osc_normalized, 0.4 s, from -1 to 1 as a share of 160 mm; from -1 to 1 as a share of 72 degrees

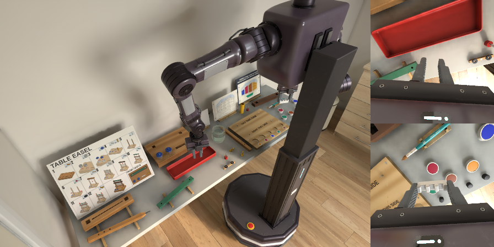R 218 -334 870, 0 0 -100, -48 -88 0, 59. L 189 397 877, 0 1 -100, -38 -92 -1, 24. Base. Camera -462 854 1797, 64 -39 -66, -57 -82 -7

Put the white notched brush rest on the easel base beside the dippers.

[0.004, 0.007, 0.000, 0.000, 0.000, 0.000, 0.10, 0.000, 0.007, -0.003, 0.002, 0.000, 0.000, 0.56, 0.004, 0.401, 0.002]
